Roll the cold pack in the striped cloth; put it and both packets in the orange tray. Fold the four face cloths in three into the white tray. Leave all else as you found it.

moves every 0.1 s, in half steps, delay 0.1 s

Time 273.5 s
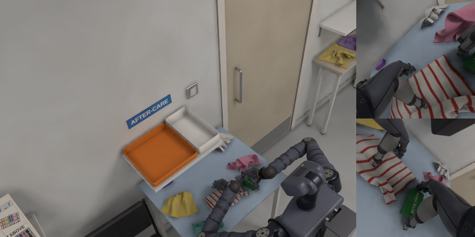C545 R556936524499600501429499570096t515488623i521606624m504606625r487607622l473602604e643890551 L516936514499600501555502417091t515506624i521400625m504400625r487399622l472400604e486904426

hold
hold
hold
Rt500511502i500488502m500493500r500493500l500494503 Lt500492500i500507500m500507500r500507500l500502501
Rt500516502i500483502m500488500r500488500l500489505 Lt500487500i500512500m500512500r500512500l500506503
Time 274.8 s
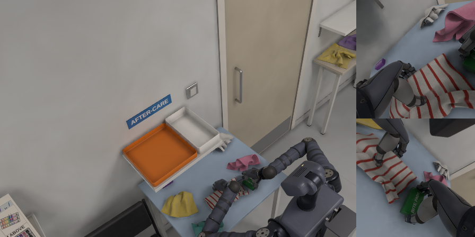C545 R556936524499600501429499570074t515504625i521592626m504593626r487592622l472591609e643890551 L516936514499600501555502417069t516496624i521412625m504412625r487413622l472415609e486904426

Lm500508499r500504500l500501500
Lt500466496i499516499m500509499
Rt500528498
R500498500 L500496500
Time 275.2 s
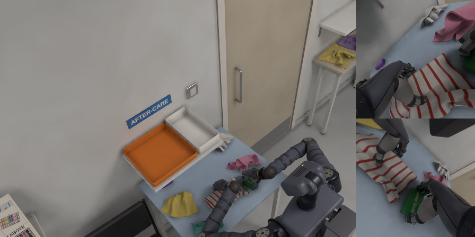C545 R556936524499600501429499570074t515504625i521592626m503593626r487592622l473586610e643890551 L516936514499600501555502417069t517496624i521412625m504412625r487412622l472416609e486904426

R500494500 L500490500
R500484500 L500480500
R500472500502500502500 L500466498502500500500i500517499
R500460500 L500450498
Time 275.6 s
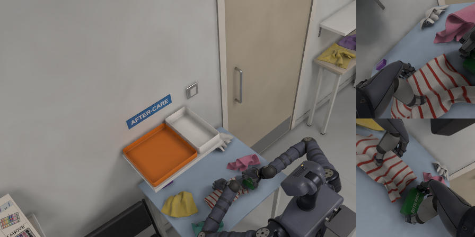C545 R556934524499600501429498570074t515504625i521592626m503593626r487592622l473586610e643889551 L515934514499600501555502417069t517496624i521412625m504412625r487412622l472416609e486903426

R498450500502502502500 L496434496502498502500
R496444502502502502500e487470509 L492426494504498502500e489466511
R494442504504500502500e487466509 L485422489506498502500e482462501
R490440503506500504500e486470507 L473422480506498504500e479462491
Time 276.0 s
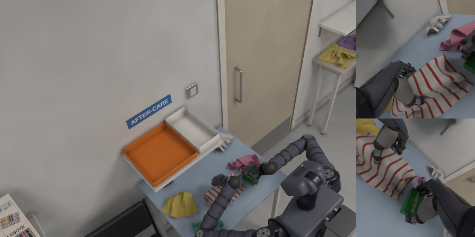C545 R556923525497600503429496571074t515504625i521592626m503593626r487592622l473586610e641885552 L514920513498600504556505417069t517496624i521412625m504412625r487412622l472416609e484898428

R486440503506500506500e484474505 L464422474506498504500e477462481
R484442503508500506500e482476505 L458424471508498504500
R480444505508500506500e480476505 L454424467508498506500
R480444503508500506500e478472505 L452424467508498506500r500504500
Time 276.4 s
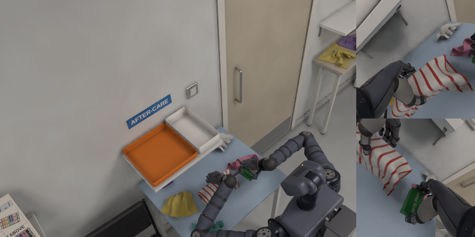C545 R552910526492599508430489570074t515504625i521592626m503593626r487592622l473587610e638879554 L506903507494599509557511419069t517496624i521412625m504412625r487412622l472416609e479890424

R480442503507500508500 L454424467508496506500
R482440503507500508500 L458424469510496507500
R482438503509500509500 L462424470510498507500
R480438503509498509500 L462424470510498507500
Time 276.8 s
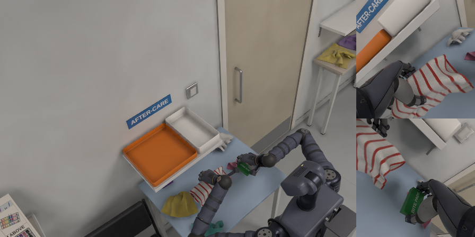C545 R548897527486598513430481569074t515504625i521592626m503593626r487592622l473587610e633873554 L496887500489598516559519421069t517496624i521412625m504412625r487412622l472416609e475883416

R480436501509498509500 L462424470509498509500
R480436501509498509500 L462422470509498509500
R480434501509498511500e482464499 L464422470509498509500
R480434501509498511500e484460497 L466422472511498509500
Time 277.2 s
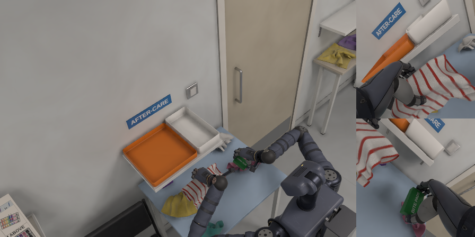C545 R543883528479596520431471567074t515504625i521592626m503593626r487592622l473587610e628867554 L487870494483596523558529424069t517496624i521412625m504412625r487412622l472416609e472876409

R482430501509498509500 L466422474509498509500
R482428501507496508500 L468422474510498507500
R482428501507496508500 L469420478510498507500
R482424501507498508500 L471418480508498506500
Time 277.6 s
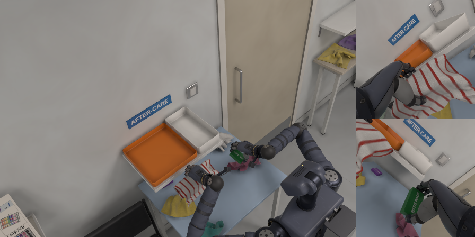C545 R538868528472593525432463563074t515504625i521592626m503593626r487592622l473587610e625859553 L480853488477593530557537427069t517496624i521412625m504412625r487412622l472416609e471869403

R482420501506498506500 L471416482508498506500e498460500
R482420501506498506500 L473418484508498504500
R484424501506498506500 L477422485506498504500
R486432501506498506500 L481432489504498504500
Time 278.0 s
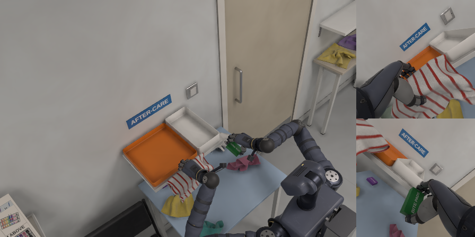C545 R534851528468590529433457560074t515504625i521592626m503593626r487592622l473587610e621850552 L473835485473590534557543430069t517496624i521412625m504412625r487412622l472416609e471862403

R490442501504498504500 L484442493504500504500
R494456502502498502500e497474492 L488456495504500504500
R496472500502498502500t499527498i500482500m501493500r500495500e500482494 L492470496
R496484500 L496484498
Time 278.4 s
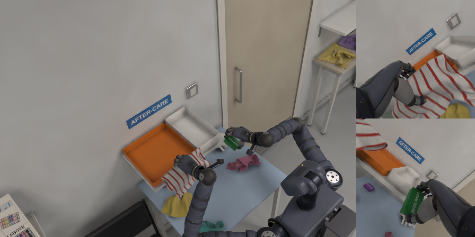C545 R531840529465589530433454558074t515504625i521592626m503593626r487592622l473587610e619844550 L470824483471589536556546431069t517496624i521412625m504412625r487412622l472416609e472856406

R498492500 L500492500
Lr501504500
R502500500
hold
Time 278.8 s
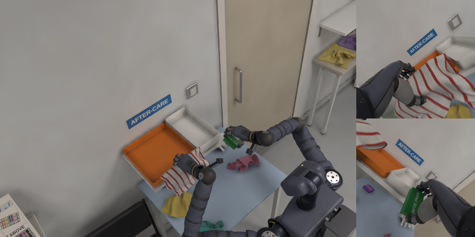C545 R531838529464588531433453558074t514504625i521591626m504593626r487592622l473588610e618842549 L469823483470588536556547431069t516496624i521412625m504412625r488414622l472416609e472855406

hold
hold
hold
Rt501528498m500493499
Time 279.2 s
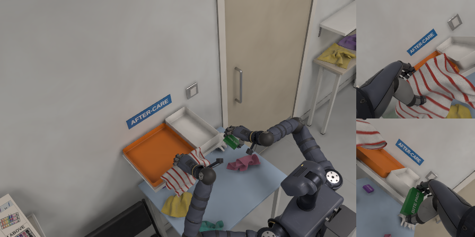C545 R531838529464588531433453558074t514504625i521591626m504593626r487592622l473588610e619843549 L469823483470588536556547431069t516496624i521412625m504412626r488414622l472416609e472855406

hold
hold
hold
hold
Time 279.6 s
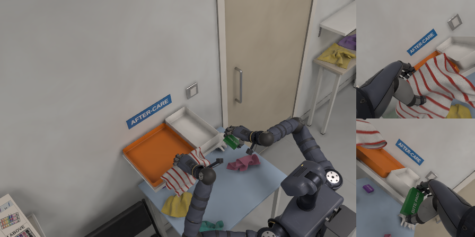C545 R531838529464588531433453558074t514504625i521591626m504593625r487592621l473588610e619843549 L469823483470588536556547431069t516496624i521412625m504412626r488415622l472416609e472855406

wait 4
Rt502528498
hold
hold
hold
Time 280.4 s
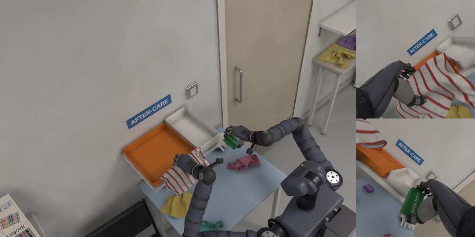C545 R531838529464588531433453558074t515504625i521591626m504593625r487592621l473588609e619843549 L469823483470588536556547431069t516496624i521412625m504412626r488415622l472416609e472855406

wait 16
Rr502495500
hold
hold
hold
R504488502 L500488502
R508476504500498500500 L500476504498500498500
R512462507500496500500 L499464508496500496500
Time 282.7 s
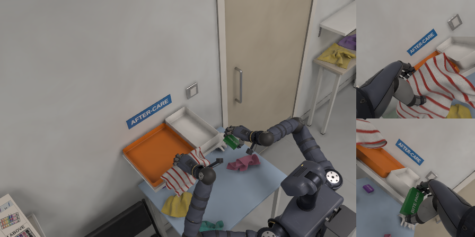C545 R531837529464588531433453558074t515503625i521591626m504592625r488592621l473589609e619842549 L469822483470588536556547431069t516496624i521412625m504412626r488415622l472416609e472855407

R513454509500496500500 L497458510496500498500
R513458509500496500500 L497462510496500498500
R510470507 L498472506496500498500
R504484502 L500484502
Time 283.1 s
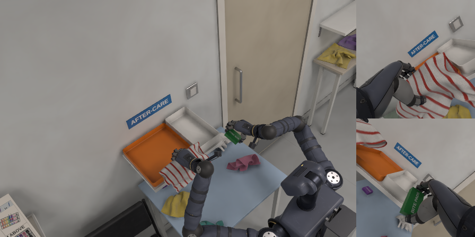C545 R533829531464588529431453556074t515503625i521591626m504592625r488592621l473589609e621839549 L469815485473590533557543430069t516496624i521412625m504412626r488415622l472416609e473848412

hold
hold
hold
R502500500
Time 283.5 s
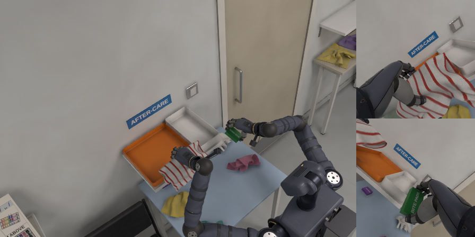C545 R534827531464588529431453556074t515503625i521591626m504592625r488592621l473589609e621838548 L468813486473591533557542430069t516496624i521412625m504412626r488415622l472416609e474846414

hold
B502500500
B504500500
B505500500
B506500500
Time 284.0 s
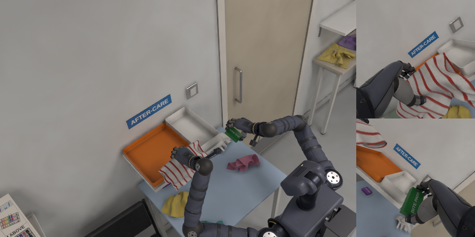C545 R534827531464588529431453555074t515503625i521591626m504592625r488592621l473589609e620838549 L468813486473591533557542430069t516496624i521412625m504412626r488415622l472416609e473846414

B507500500
B509500500
B510500500
B510500501
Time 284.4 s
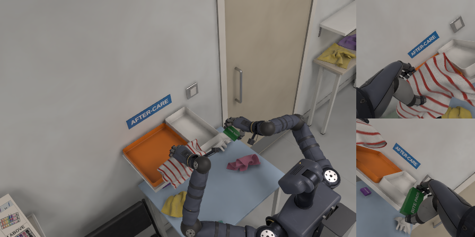C545 R532827534464588529431453556074t515503625i521591626m504592625r488592621l473589609e619838551 L466813489473591533557542430069t516496624i521412625m504412626r488415622l472416609e472846417

B510500501
B510500500
B510500500
B509500500
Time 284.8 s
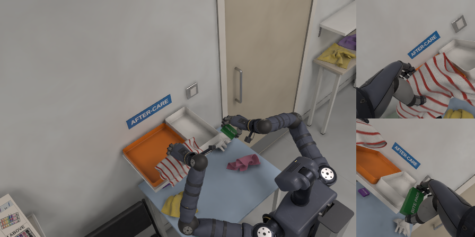C545 R529827537464588529431453556074t515503625i521591626m504592625r488592621l473589609e616838555 L463813492473591533557542430069t516496624i521412625m504412626r488415622l472416609e469846420

B509500500
B508500500
B506500500
B505500500
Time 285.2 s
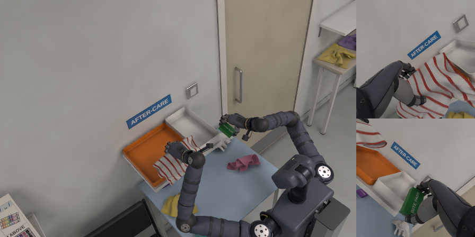C545 R526827541464588529431453556074t515503625i521591626m504592625r488592621l473589609e613838558 L461813495473591533557542430069t516496624i521412625m504412626r488415622l472416609e466846423

B504500500
hold
hold
B501500500
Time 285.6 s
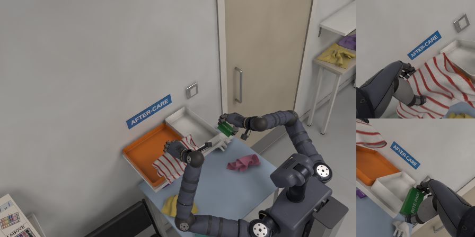C545 R525827542464588529431453555074t515503625i521591626m504592625r488592621l473589609e612838559 L460813496473591533557542430069t516496624i521412625m504412626r488415622l472416609e465846424

B503500500
B505500500
B506500500
B507500500
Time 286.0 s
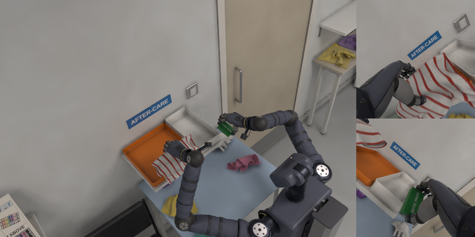C545 R524827542464588529431453555074t515503625i521591626m504592625r488592621l473589609e611838560 L459813497473591533557542430069t516496624i521412625m504412626r488415622l472416609e465846425

B508500500
B509500500
B510500500
B510500500
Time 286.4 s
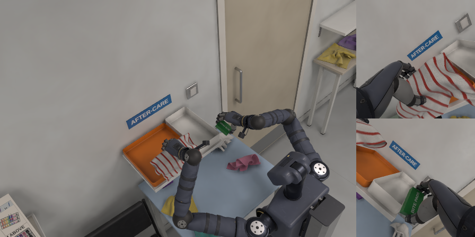C545 R522827545464588529431453555074t515503625i521591626m504592625r488592621l473589609e609838563 L457813500473591533557542430069t516496624i521412625m504412626r488415622l472416609e462846428

B510500500
B510500500
B510500500
B509500500
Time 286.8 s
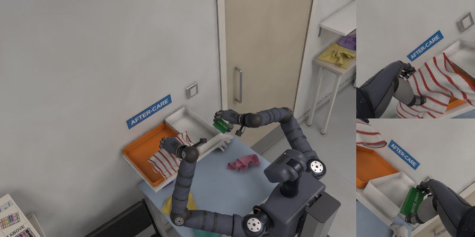C545 R519827549464588529431453555074t515503625i521591626m504592625r488592621l473589609e606838566 L454813503473591533557542430069t516496624i521412625m504412626r488415622l472416609e460846431

B508500500
B507500500
R502498498 B506500500
B505500500
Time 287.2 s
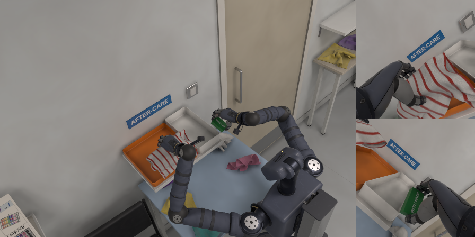C545 R517827552464588529431453556074t515503625i521591626m504592625r488592621l473589609e604838569 L452813506473591533557542430069t516496624i521412625m504412626r488415622l472416609e457846434

hold
hold
B501500500
hold
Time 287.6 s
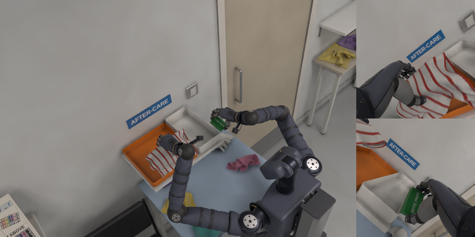C545 R516827553464588529431453556074t515503625i521591626m504592625r488592621l473589609e603838570 L451813507473591533557542430069t516496624i521412625m504412626r488415622l472416609e456846435

hold
hold
hold
hold
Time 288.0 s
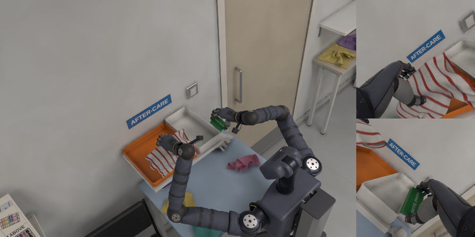C545 R516827553464588529431453555074t515503625i521591626m504592625r488592621l473589609e603838570 L451813507473591533557542430069t516496624i521412625m504412626r488415622l472416609e456846435

hold
hold
hold
hold
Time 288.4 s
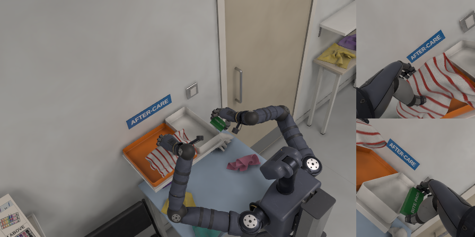C545 R516827553464588529431453555074t515503625i521591626m504592625r488592621l473589609e603838570 L451813507473591533557542430069t516496624i521412625m504412626r488415622l472416609e456846435

hold
hold
hold
hold
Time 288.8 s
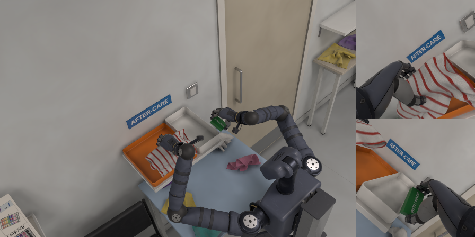C545 R516827553464588529431453555074t515503625i521591626m504592625r488592621l473589609e603838570 L451813507473591533557542430069t516496624i521412625m504412626r488415622l472416609e456846435

hold
hold
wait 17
Rt500527498r500495501
hold
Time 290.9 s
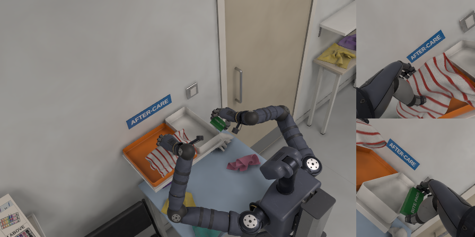C545 R516827553464588529431453555074t515503625i521591626m504592625r488592621l473589609e603838570 L451813507473591533557542430069t516496624i521412625m504412626r488415622l472416609e456846435

hold
hold
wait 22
L496498506
L489496515
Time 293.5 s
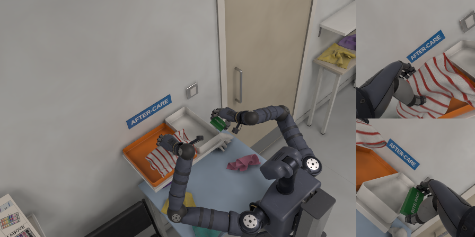C545 R516827553464588529431453555074t515503625i521591626m504592625r487591622l473589609e603838570 L451813507473591533557542430069t516496624i521412625m504412626r488415622l472416609e456846435

L480496527498500498500
Ri498483500m500494500r501496500 L474496538
L469496544498500500500
L467496546498500500500
